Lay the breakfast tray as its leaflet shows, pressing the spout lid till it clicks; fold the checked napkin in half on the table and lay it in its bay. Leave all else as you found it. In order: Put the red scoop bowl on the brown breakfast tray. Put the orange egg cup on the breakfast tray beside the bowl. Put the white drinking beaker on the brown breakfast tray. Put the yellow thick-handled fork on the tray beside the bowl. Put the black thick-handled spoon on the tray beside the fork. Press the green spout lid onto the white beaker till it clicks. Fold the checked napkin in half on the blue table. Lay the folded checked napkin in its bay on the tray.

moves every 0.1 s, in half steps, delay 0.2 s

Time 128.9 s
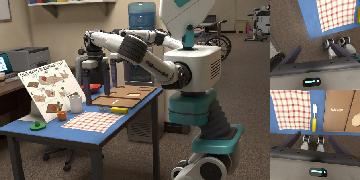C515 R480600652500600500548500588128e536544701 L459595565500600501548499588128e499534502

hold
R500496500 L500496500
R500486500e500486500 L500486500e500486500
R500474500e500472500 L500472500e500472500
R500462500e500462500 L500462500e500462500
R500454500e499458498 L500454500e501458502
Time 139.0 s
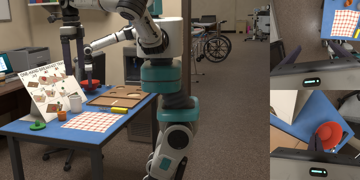C515 R420626747496597523486477596003e493538741 L442558541500600501516499599128e501497495

hold
R516488496500508500500
R532478489500516500500
R549480482502524499500
R563490473502532499500
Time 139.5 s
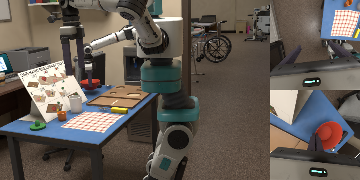C515 R421625746497597523488477597003e494538742 L442558541500600501516499599128e501497495

R573498471500534500500
R574498471500534500500e537492521 Le501500502
R574500471499536498500e533492516
R572500470499536498500e533498516
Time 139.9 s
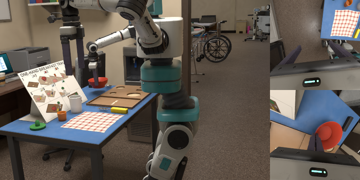C515 R434622741502597524509476597003e502536747 L442558541500600501516499599128e501497495

R572500470499536498500e532502515
R574500471499536498500e534500514
R574502471499536498500e533500512
R572502470500536500500
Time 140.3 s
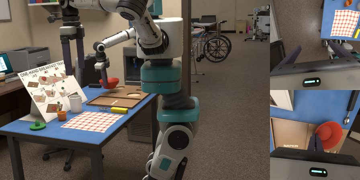C515 R450622734508597522535476591003e510535750 L442558541500600501516499599128e501497495

R574500469500536500500
R574500469499536498500
R570502470499536498500
R564506473501532497500
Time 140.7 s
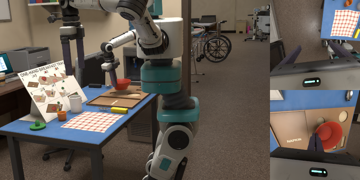C515 R466622727513597519559477578003e518536753 L442558541500600501516499599128e501497495

R546516480501522497500
R528522488500514500500
R511516495
R504506498
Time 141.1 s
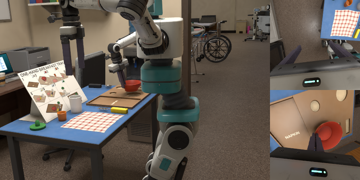C515 R480624722518597515574476562003e525537755 L442558541500600501516499599128e501497495

R500500500
hold
R500500500
R501510502498500501500
R500520504496500502500
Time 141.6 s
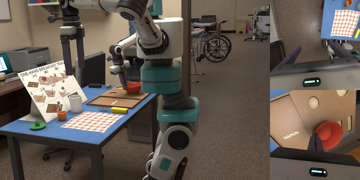C515 R481627721518597514576477560003e526538755 L442558541500600501516499599128e501497495

R500520504
R500518500
R499516498
R500516500
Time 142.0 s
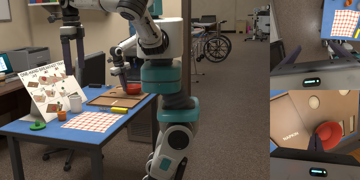C515 R481630722517598513577479561003e526539755 L442558541500600501516499599128e501497495

R498510501
hold
hold
R498500501498500501519
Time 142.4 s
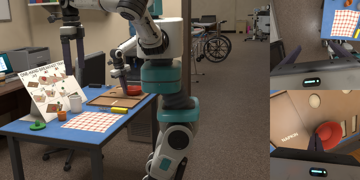C515 R481633721517598513577478560003e525540755 L442558541500600501516499599128e501497495

hold
hold
hold
hold
